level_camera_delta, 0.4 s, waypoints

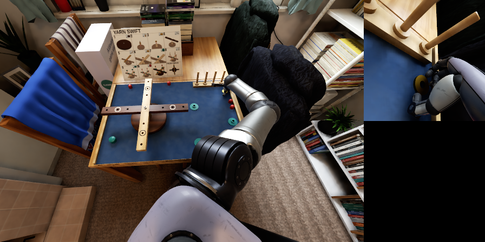R 284 657 615, 3 100 -1, 39 0 92, 24, tips 13 14 90, 13 65 91, 5 37 62, -8 34 56. Base. Head -52 59. Camera 664, 0 86 51, 100 0 0

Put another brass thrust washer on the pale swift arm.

R500500499500500500494t500504500i500496500m500500500r500500500 B500500500 E500500
